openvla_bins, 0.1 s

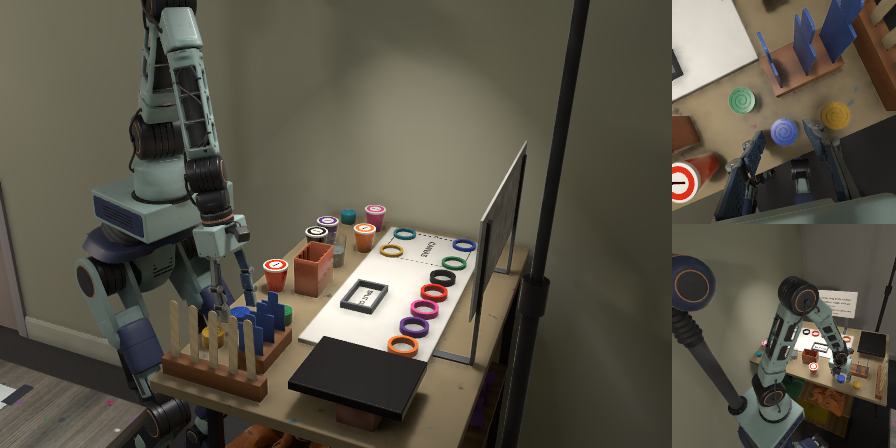R -202 167 1396, 17 94 29, -54 33 -77, 66. Base. Camera 775, 2 -91 -41

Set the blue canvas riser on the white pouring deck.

128 129 129 128 128 128 123 128 128 128
